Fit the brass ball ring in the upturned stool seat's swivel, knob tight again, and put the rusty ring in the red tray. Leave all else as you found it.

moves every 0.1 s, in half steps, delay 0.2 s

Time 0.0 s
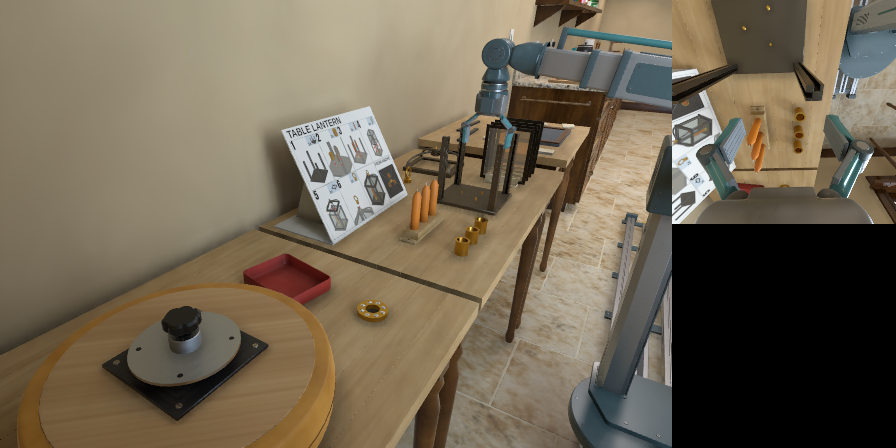C524 R601571536500600500584500445096e622517522

hold
B504500500
B514500500
B528500500
B541499500
B552499499
B559500499
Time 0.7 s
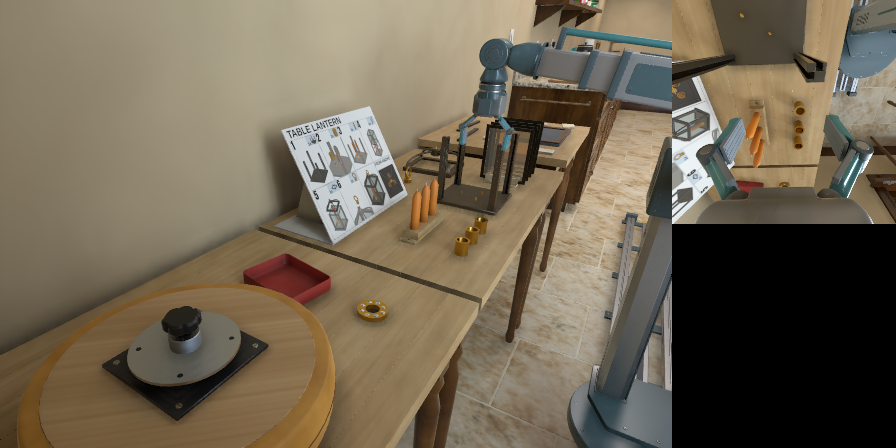C524 R596570530500600500584500445096e619517518

B563499499
B564499500
B561500500
B554500499
B544499499
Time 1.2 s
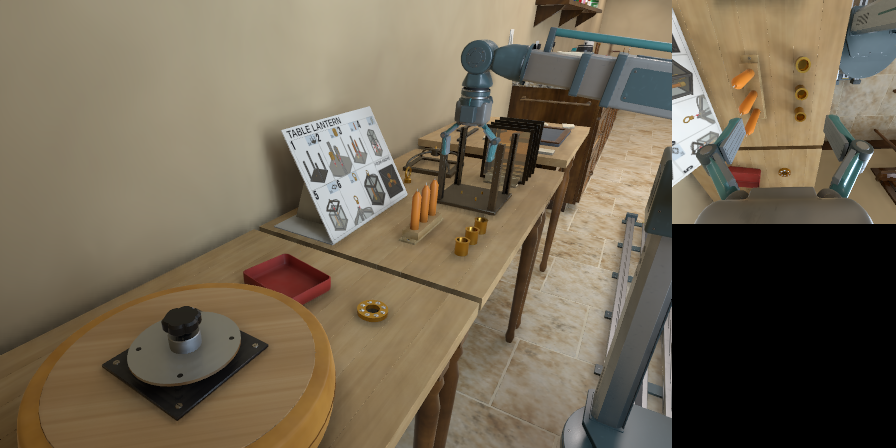C524 R578571503500600500584500445096e602517493

B532499500
B519500500
hold
hold
hold
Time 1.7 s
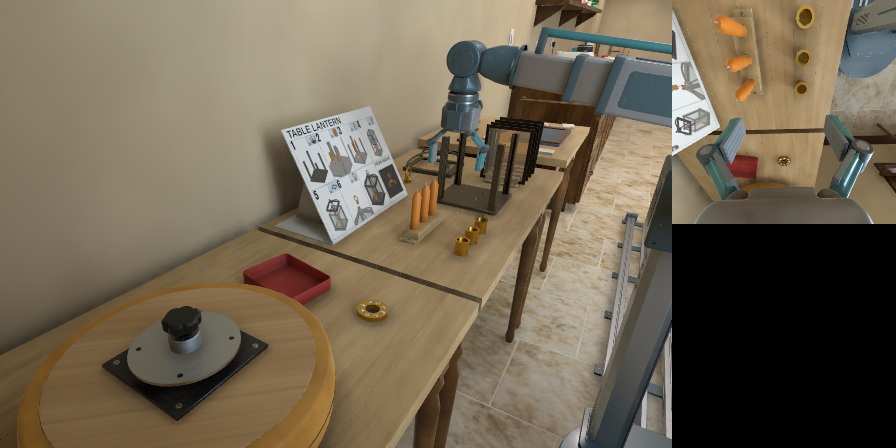C524 R568571488500600500583500445096e590517475

hold
hold
hold
R490500488500508500500
R474500471500520500500
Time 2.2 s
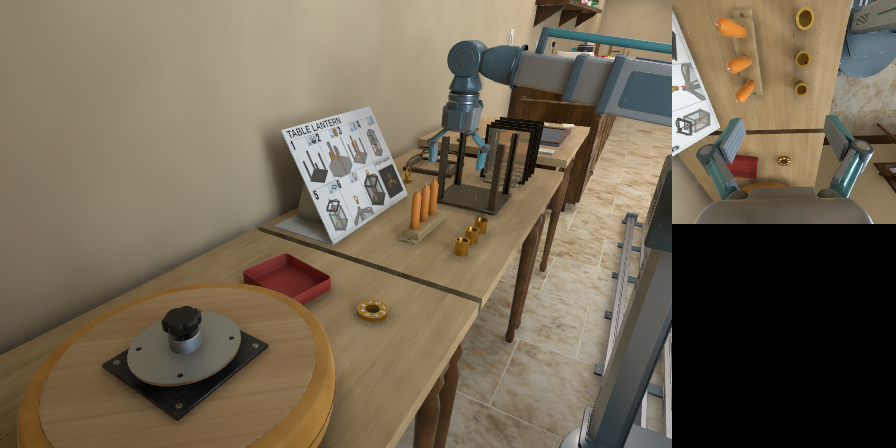C524 R569571489500600500583500445096e590517475

R449500443500540500500
R427500421500558500500
R410500401500572500500
R400500391500578500500
R397500385500582500500
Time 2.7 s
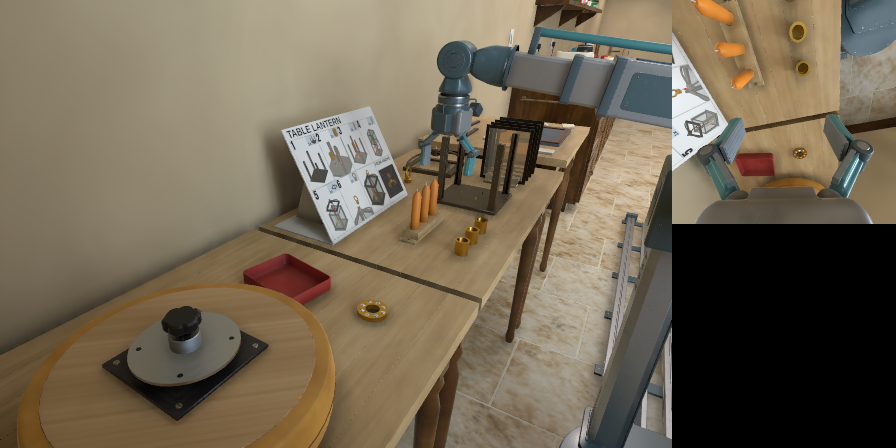C524 R560571479500600500567500426096e584517469

R397500385498584501500
R397500385498584501500
R396500387498584501500
R396500387498584501500
R397500385498584501500
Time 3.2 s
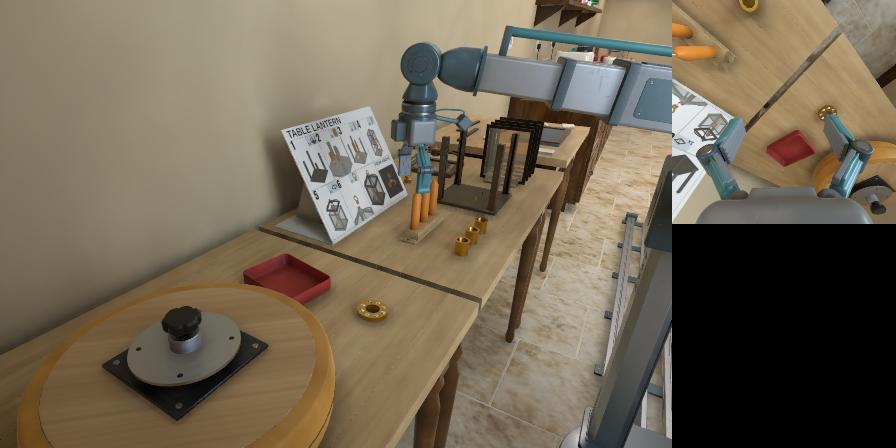C524 R537571454500600500513500401096e563517449

R397500385500584500500
R397500385500584500500
R396500387500584500500
R397500385498584501500
R397500385498584501500
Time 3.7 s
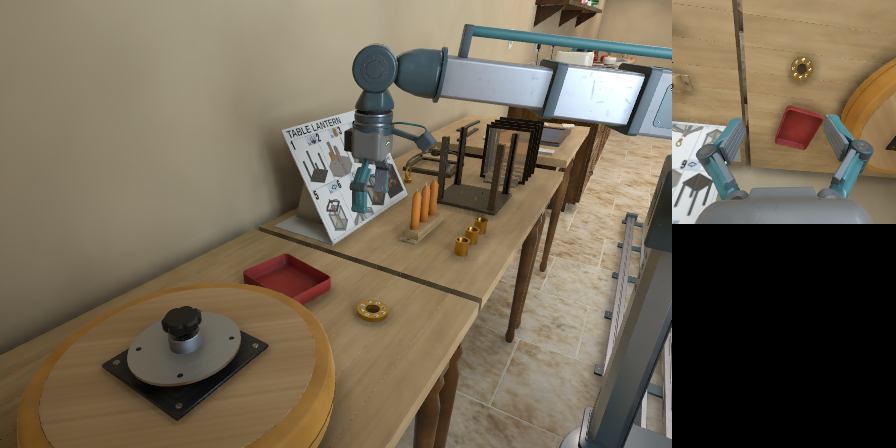C524 R515571430501600501452501412096e541516429

R397502385499584503500
R396502387501584502500
R396502387500582500500
R397500385498582501500
R397500385498584501500
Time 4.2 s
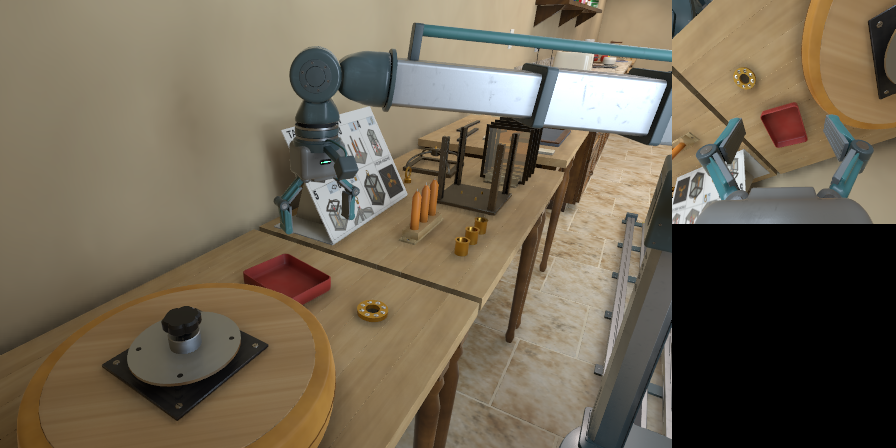C524 R492571405500600501410500457096e519516408

R398500387498584501500
R398500387500584500500
R399500389500580500500
R405500394501576502500
R418500410499566503500
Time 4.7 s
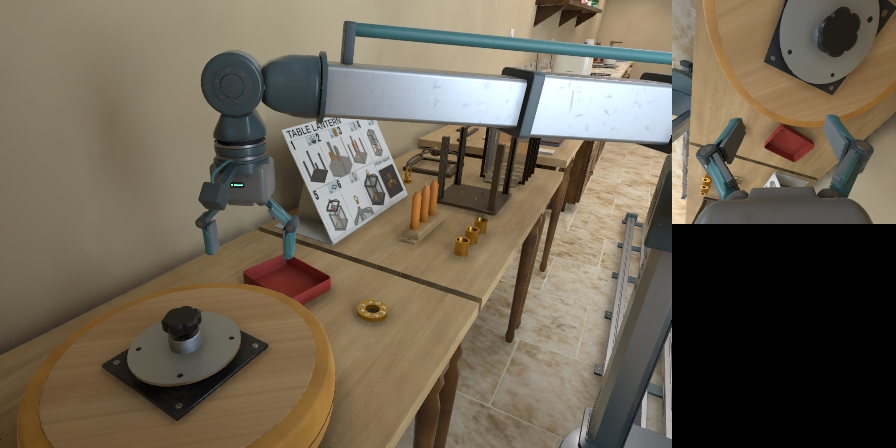C524 R470571381501600500402501517096e496516386

R434500428498554501500
R455498453498538501500
R473498470500524500500
R487500484
hold
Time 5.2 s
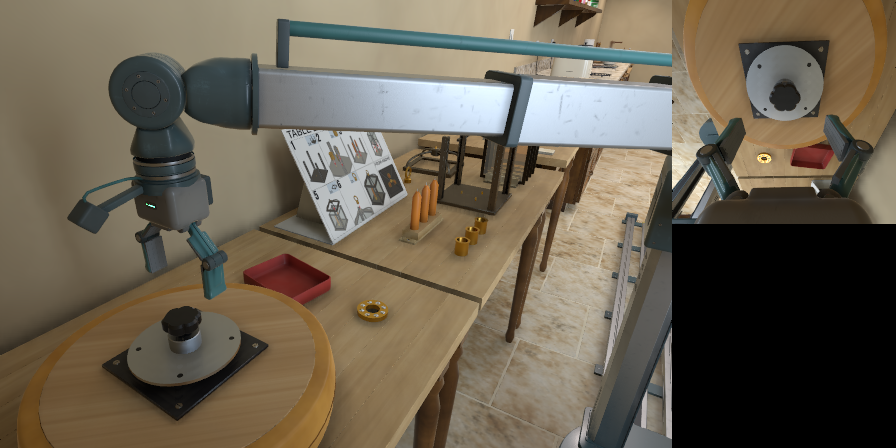C524 R454571364500600500417500556096e479516370

hold
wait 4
R501500502
hold
hold
hold
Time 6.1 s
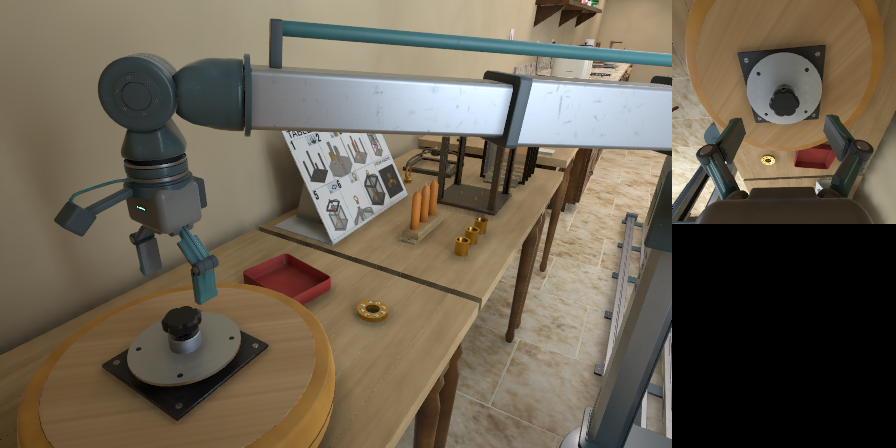C524 R453571363500600500419500559096e478516368

R500508500500520500487
R499518498500544500466
R499532498500568500500
R497542499500576500500
R498550501500560500500
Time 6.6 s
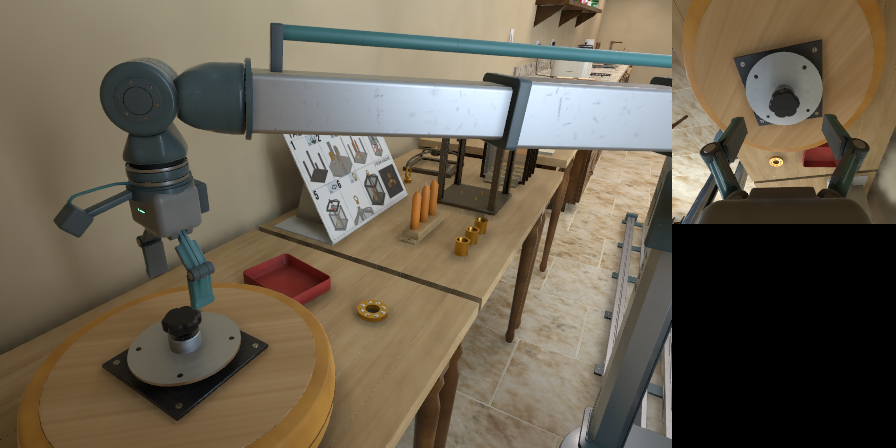C524 R453573363500600500429500570088e478517368

R500552500500536500500
R500544500
R500532500500504500474
hold
R500506500
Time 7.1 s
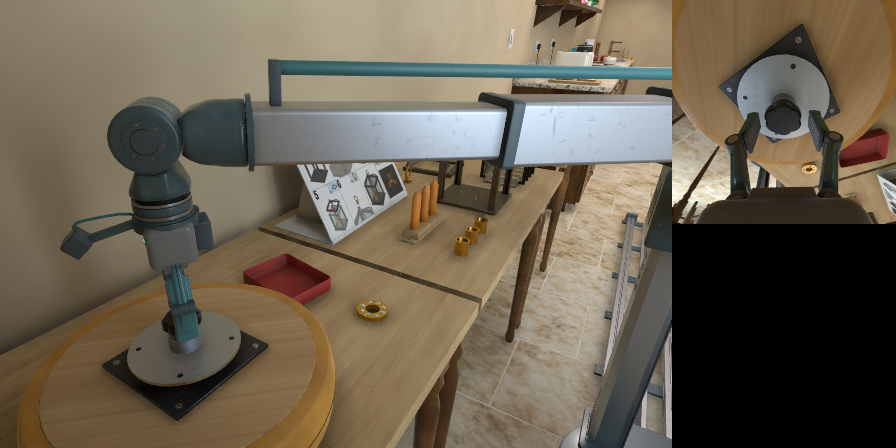C524 R453583363500600500456500590062e478526368

hold
hold
hold
hold
hold
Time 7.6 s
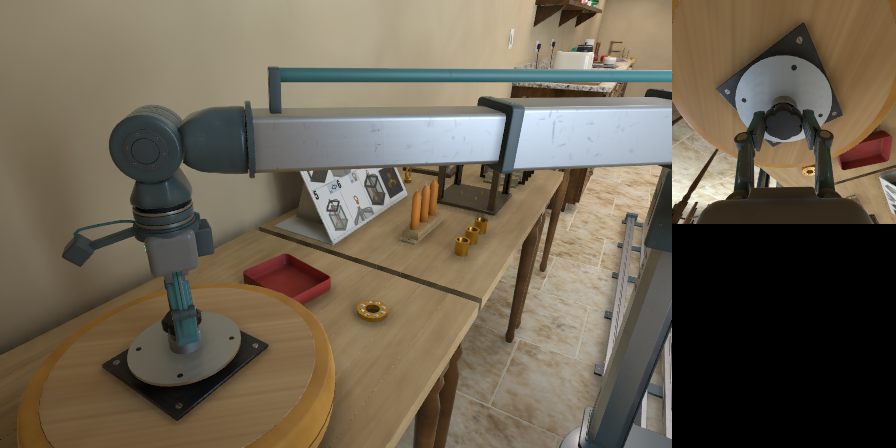C524 R453584363500600500456500590046e477528368

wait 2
R498500501500482500500
R498500501500460500500
R498500501500420500500
R500500500498388501500
R500500500498366501500
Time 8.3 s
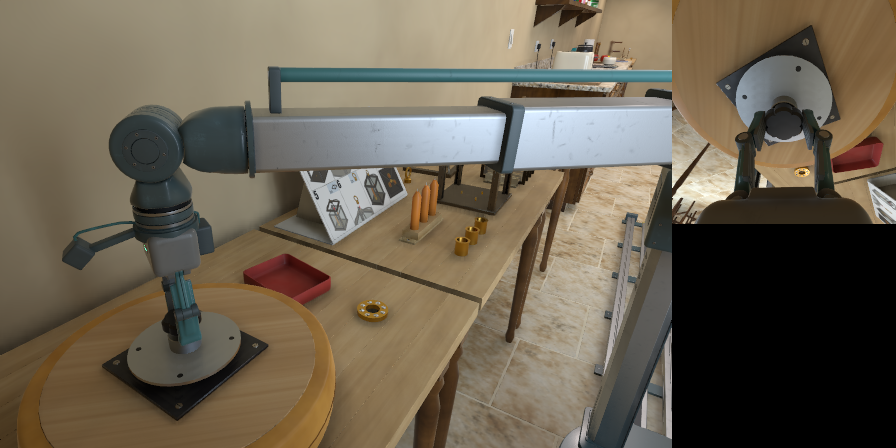C524 R453584363500600500444500583046e477528368

R500500500498358501500
R501500502500354500500
R503500501500354500500
R503500501500354500500
R503500501500354500500
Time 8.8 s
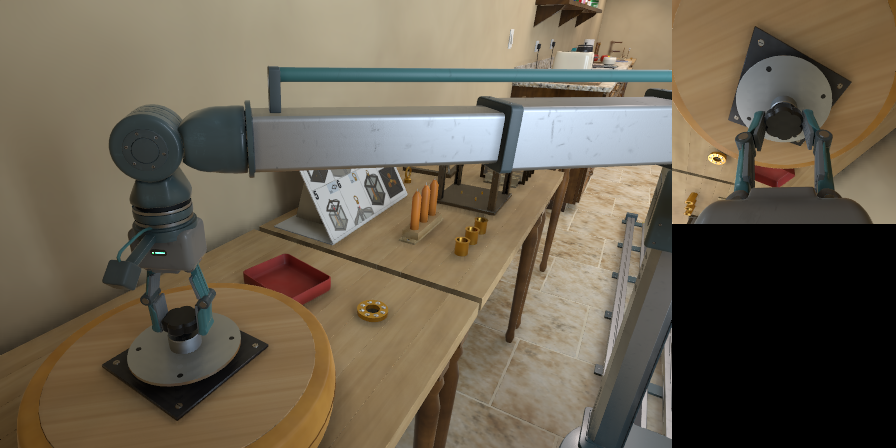C524 R453584363500600500400500499046e477528368

R504500500500354500500
R504500500500354500500
R506500501500354500500
R506500501500354500500
R507500503500354500500
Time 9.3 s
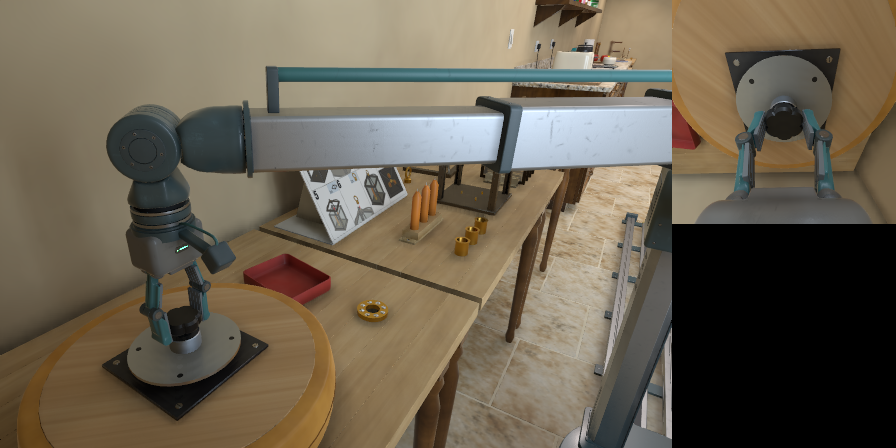C524 R452584363500600500454500411046e477527368

R507500503500354500500
R507500503499354498500
R507500503499354498500
R506500506502354499500
R506500506502354499500
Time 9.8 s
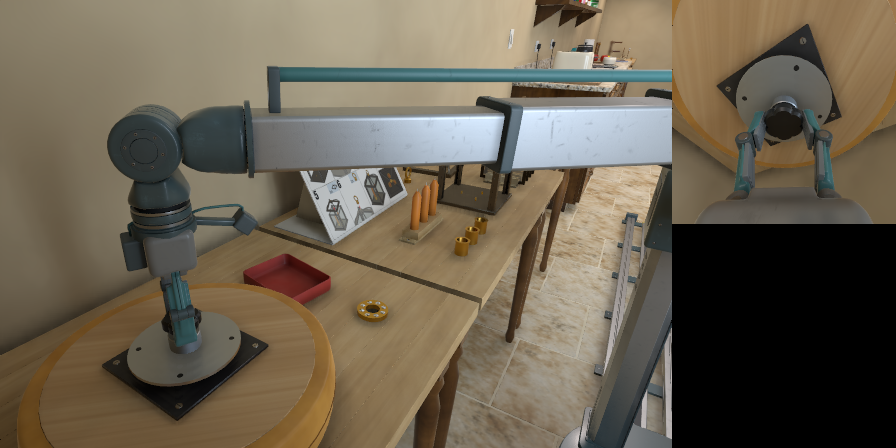C524 R452584362499600500557500418046e477527368

R506500506502354499500
R504500507502354499500
R504500507502354499500
R503500508502354499500
R502500506500354500500
